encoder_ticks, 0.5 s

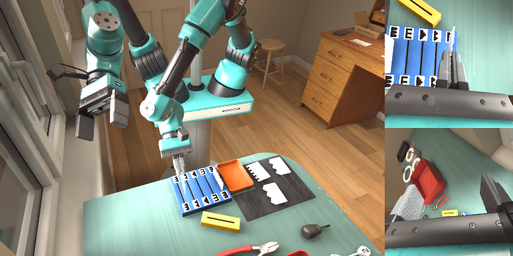R joints 3 8 115 57 -15 142, 589 -370 349, 88 -12 -46, -36 -79 -50, 94. L joints -47 59 99 82 -47 126, 538 -199 97, 77 2 -63, 1 -100 -2, 2. Camera 1018 -279 676, -74 18 -64, 24 97 -1
2080,2133,3352,2696,1872,3665,94,1513,2720,3170,2982,1509,3478,2

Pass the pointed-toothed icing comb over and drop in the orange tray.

2016,2155,3438,2477,1822,3748,94,1571,2625,3256,2869,1669,3332,0
